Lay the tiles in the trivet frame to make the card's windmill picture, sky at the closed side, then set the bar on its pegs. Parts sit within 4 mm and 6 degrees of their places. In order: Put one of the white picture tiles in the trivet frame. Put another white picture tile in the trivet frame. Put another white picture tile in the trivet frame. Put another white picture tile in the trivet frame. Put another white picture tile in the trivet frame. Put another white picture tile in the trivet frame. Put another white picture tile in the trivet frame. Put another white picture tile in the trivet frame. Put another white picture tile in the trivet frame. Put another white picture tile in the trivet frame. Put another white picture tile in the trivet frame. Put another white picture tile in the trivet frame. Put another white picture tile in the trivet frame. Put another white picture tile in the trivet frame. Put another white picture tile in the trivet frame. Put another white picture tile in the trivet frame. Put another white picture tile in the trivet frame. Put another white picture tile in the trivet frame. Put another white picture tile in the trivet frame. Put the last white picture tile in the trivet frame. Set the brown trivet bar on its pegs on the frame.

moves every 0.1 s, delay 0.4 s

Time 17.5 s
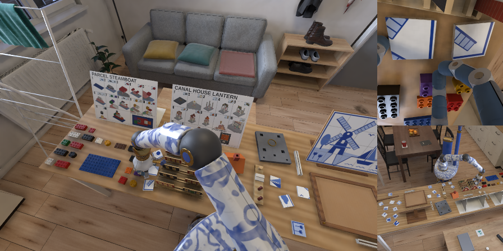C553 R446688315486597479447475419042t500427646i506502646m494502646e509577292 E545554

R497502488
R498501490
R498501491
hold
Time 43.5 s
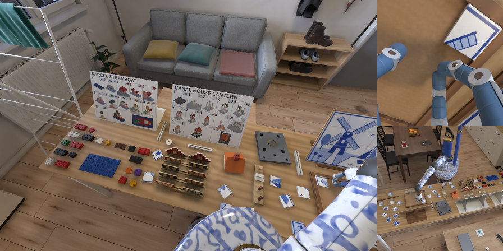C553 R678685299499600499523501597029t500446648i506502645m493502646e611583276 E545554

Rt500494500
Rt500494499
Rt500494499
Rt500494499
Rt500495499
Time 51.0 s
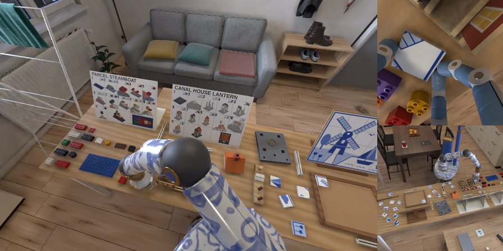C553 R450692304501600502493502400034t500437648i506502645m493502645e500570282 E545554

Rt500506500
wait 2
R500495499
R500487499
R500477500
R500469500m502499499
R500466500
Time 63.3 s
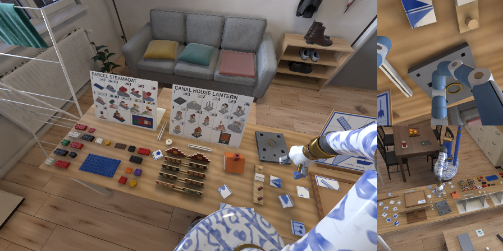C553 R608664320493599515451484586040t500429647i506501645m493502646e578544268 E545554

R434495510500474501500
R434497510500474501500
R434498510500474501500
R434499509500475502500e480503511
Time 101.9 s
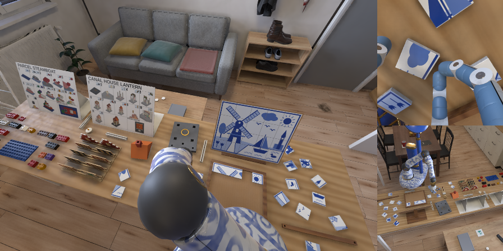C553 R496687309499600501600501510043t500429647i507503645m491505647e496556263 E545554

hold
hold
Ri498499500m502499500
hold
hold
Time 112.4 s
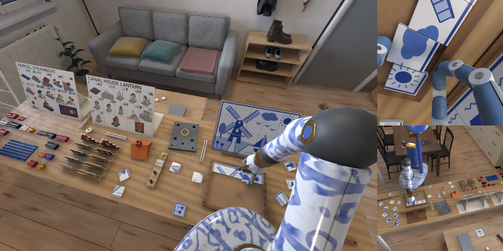C553 R578686321504599514528486595041t500429646i506502645m493503646e561549283 E545554

hold
hold
R499500497t500501501
R497498494500499500500
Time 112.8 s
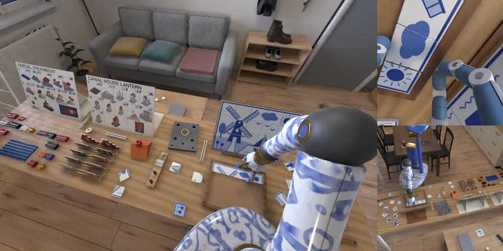C553 R579686323504599514528485595041t500428646i506502645m493503646e560550283 E545554

R490492494500495500500
R480487496500490500500
R464486496499480500500t500500499
R450488496499469501500
R441491496498461500500
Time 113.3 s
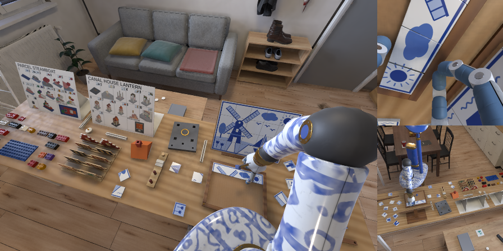C553 R578685321504599514527485595041t500429647i506502645m493503646e560549283 E545554

R437493495498456500500
R437495495498454500500
R440496496498452499500
R443496497498452499500e480501500
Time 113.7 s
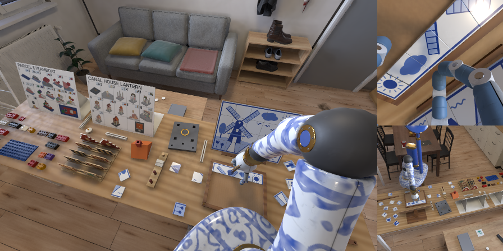C553 R560680320499599514492486599041t500429646i506502645m493503646e554544278 E545554

R444495496499452499500
R445495496499452499500
R447495496499453499500
R448495496500453499500
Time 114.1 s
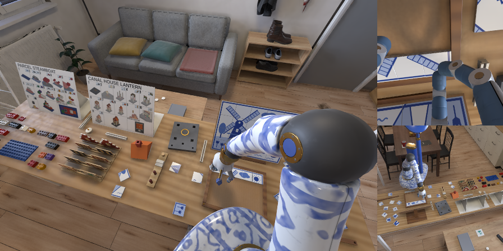C553 R534678318493599508430490571041t500429646i506502645m493503646e546543276 E545554

R448494496500453498500
R447495496500453498500
R447495496501452499500
R447496496501452499500
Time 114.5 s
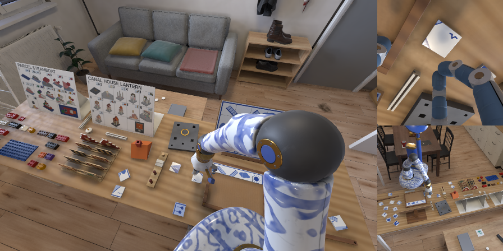C553 R511676316492600501401492508041t500429646i506502645m493503646e538544276 E545554

R445496496501453499500e477515509
R443498496502453499500
R442500495502453500500
R439502495502453500500
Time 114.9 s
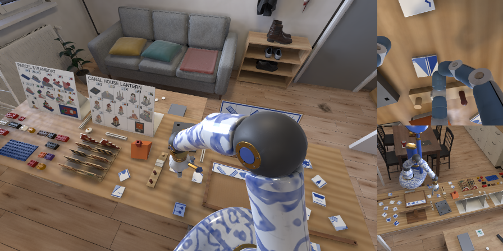C553 R488673314496600497420495441041t500429646i506502645m493503646e531548279 E545554

R437504495502453500500
R436509496502456501500
R438513498502461501500
R446518500502472501500
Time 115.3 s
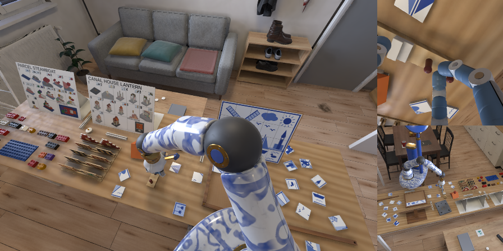C553 R464673313500600498477498403041t500429646i506502645m493503646e520556284 E545554

R456522501502482501500
R471522501501491501500
R484519500
R494511500
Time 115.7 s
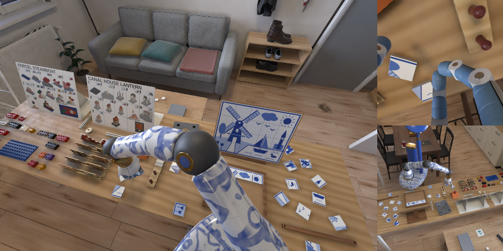C553 R437677312501600500538499407041t500429646i506502645m493503646e506572288 E545554

hold
hold
hold
R496503496
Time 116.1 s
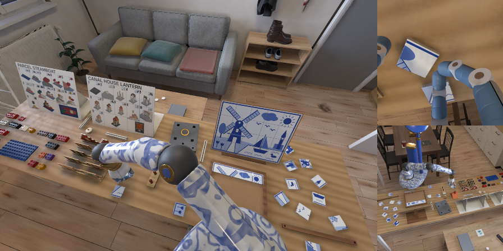C553 R426686312501600500549500413041t500429646i506502645m493503646e495587288 E545554

R492506491500499501500
R492507491
R495507493500499500500
R497508497
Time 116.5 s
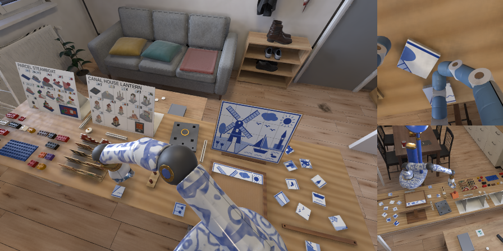C553 R425686312500600501548501412041t500429646i506502645m493503646e495588287 E545554

R499510499
R500508500
R500504500
hold
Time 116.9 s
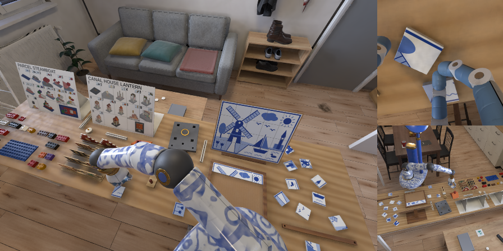C553 R423689309500600501549501413041t500429646i506502645m493503646e493589286 E545554

hold
hold
Rt500507501
hold
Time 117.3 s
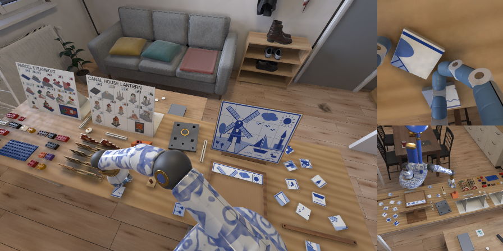C553 R423692309500600501549501413041t500429646i506502645m493503646e492592286 E545554

Rt500507501
Rt500507501
Rt500507501
Rt500507501
Rt500507500
Rt500507500
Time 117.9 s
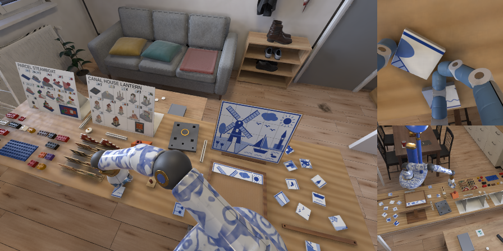C553 R423692309500600501549501413036t500435647i506502645m493503646e492592286 E545554

hold
hold
R504489499500501500500
R508476499500505500500
R518462500500519500500
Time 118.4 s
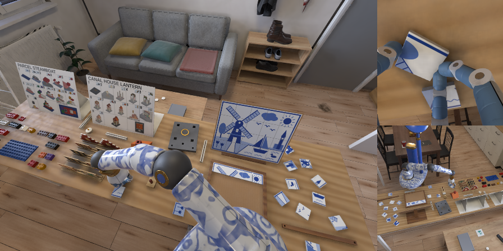C553 R423692309500600501549501413033t500442648i506504646m493504646e492592286 E545554

R530455501500534500500
R542460500500544500500e529446490
R550471500499548500500e530450487
R553482500499550500500
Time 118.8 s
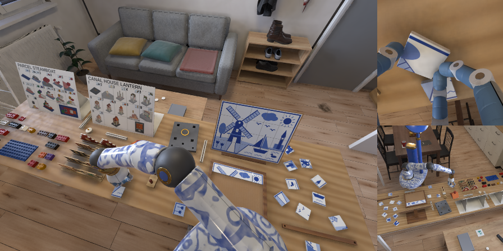C553 R425686309499600501544501410032t500443648i506504646m493504646e494587286 E545554

R552489500499550500500i496498497
R550493500499550500500
R549495500499550500500
R548497500499550499500
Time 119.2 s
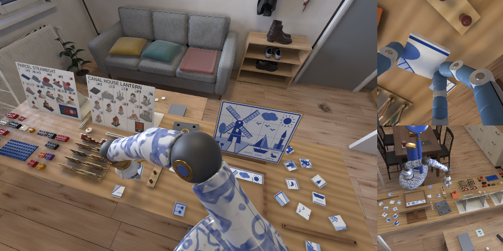C553 R443671309499600501481501402032t500443648i506504646m493504646e505565283 E545554

R547498500499550499500
R546499500499550500500
R547499500499550500500
R547500500499550499500e509487486
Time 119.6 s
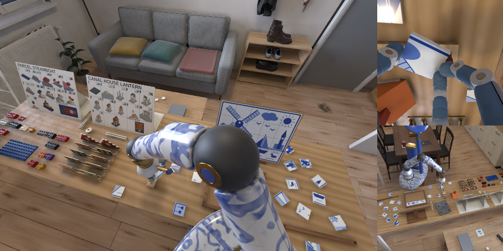C553 R464668308499600501420500440032t500443648i506504645m493504647e515552276 E545554

R546501500499549499500
R546501500500549500500
R548502501500549500500
R550503500500549500500
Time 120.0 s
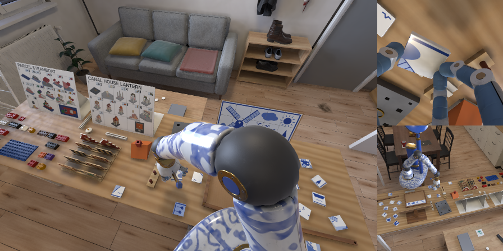C553 R484668308499600500401499510032t500443648i506504645m493504647e522545270 E545554

R551505500499549499500
R554509500499549499500
R555515500500548500500
R548523500500543500500
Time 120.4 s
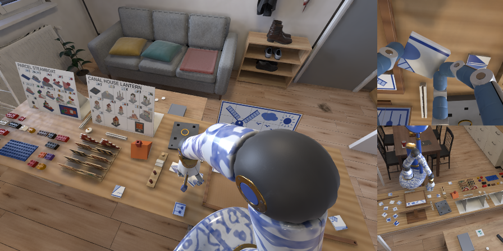C553 R507669308499600500440499580032t500443648i506504645m493504647e528540265 E545554

R538530501500535499500
R524529503500522499500
R513522504500511500500
R506511502500504500500
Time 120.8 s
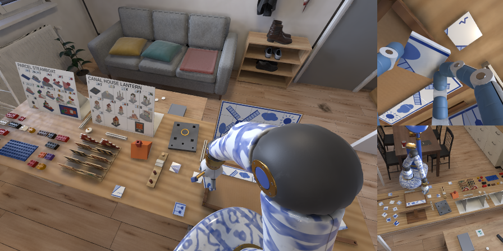C553 R529675308499600500506500600032t500443648i506504645m493504647e533541270 E545554

R502503501
hold
hold
R500498500502500497500
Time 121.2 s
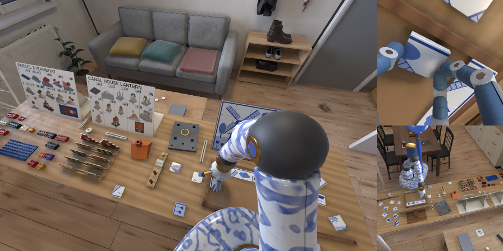C553 R536685309499600500528501596032t500443648i506504645m493504647e535546278 E545554

R499497501504500493500
R498499502504499493500
R499501502503499494500
R501504503
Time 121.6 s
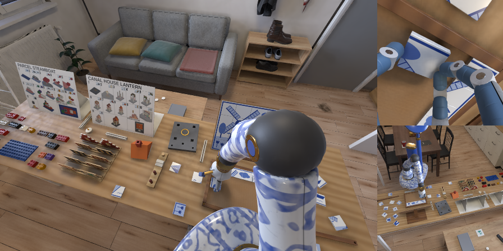C553 R537685309501600501528499596032t500443648i506504645m493504647e534546278 E545554

R501506505
R501506505
R500505503
R498503501
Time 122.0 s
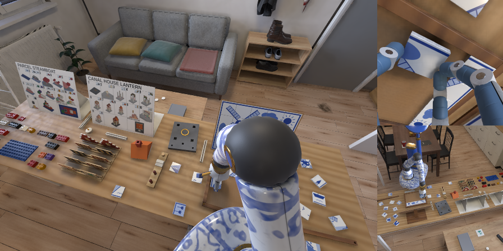C553 R537685310509599505527493596032t500443648i506504645m493504647e526548277 E545554

R497502501
R498502501
R499502500
R500502500
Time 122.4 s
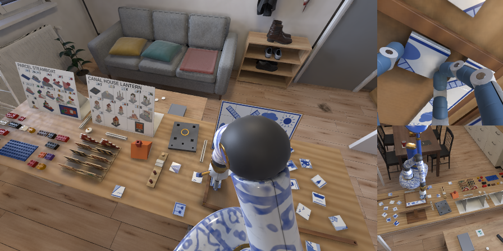C553 R537688312509599505527493596032t500443648i506504645m493504647e525550279 E545554

Rt500503500
hold
hold
hold
Rt500494500i497497498m504498498
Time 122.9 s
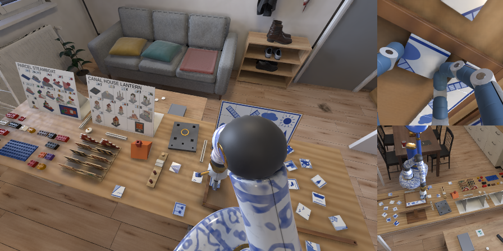C553 R536688312509599504527493596032t500444648i505505645m493504647e525550280 E545554

hold
Rt500494499m504498498
Rt500494499
Rt500494499i496498498m504499498
Rt500494499m504499498
Rt500494499
Rt500495499
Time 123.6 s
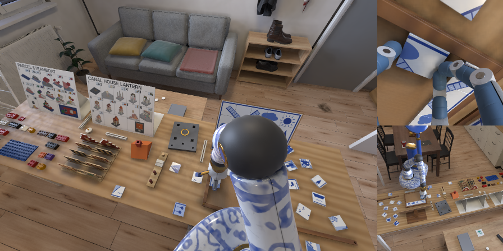C553 R536688312509599504527493596034t500439647i506503645m493503646e525550280 E545554

Rt500498500i496498498
hold
Rt500501501
hold
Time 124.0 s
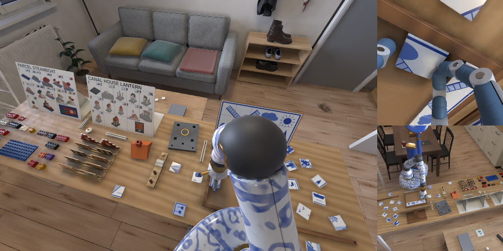C553 R536688312509599505527493596038t500432646i506503645m493503646e525550280 E545554

Rt500502501
R502500500502500504500
R503498501504499507500m505499498
R503495504506499505500t500501501
R502493507508500501500t500500501
R502494510t500497500
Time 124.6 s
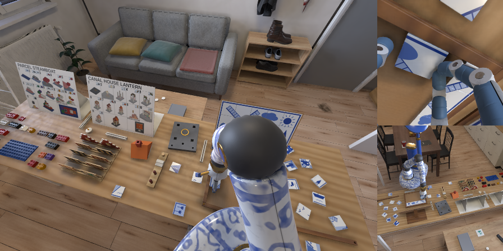C553 R536688312509599505527493596039t500432647i506502645m493502646e528550280 E545554

R504497514t500496499
R504500515t500496499
R503500513
R502500509t500497500
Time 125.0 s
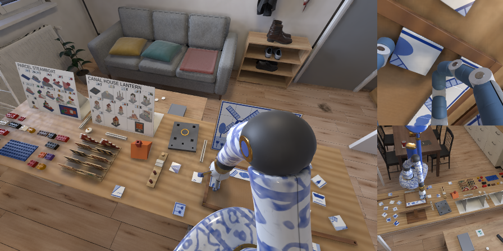C553 R537687313503599513527487596038t500432648i506502645m493502646e533547279 E545554

R502500506
R501500503t500499500
Rt500501500
hold
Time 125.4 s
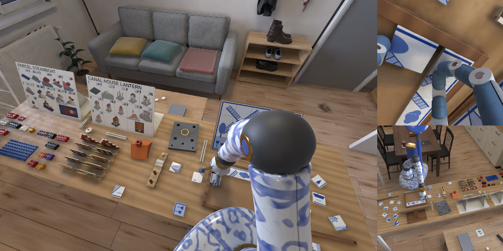C553 R538686320503599514527486595041t500427647i506502645m493502646e534548281 E545554

hold
hold
R499499496
R498497493t500501500
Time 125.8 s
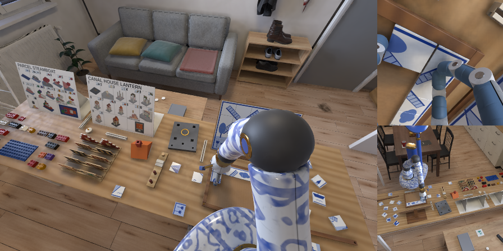C553 R539686321504599514527486595042t500426647i506502645m493502646e534549281 E545554

R500489494t500502500
R506483496500501500500
R525486494500505500500
R546493491499511500500t500501500
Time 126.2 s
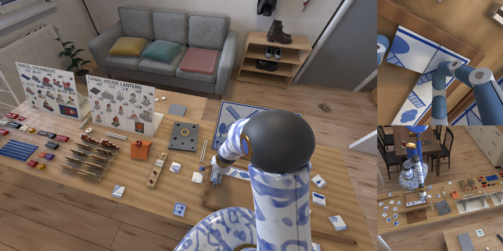C553 R538686320504599514527486595042t500426647i506502645m493502646e534548281 E545554

R558498490498515500500
R562500489498517501500
R563500489498519501500
R564500490498521501500
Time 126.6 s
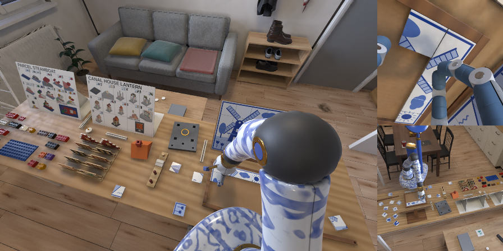C553 R546680317504599514532485594040t500428647i506502645m493502646e537544276 E545554

R564500493498522501500e526506505
R564500496498523501500e524508507
R564500499498523501500
R564500501498524501500
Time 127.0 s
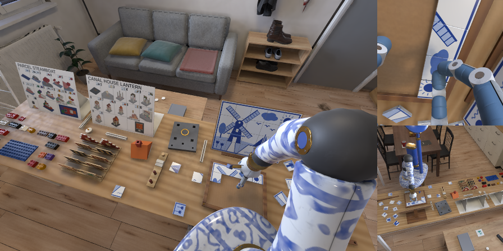C553 R575680312506599509559489580040t500429647i506502645m493502646e556544276 E545554

R564500505498524501500
R563499508499524501500
R562500511499523501500
R562500514500522502500
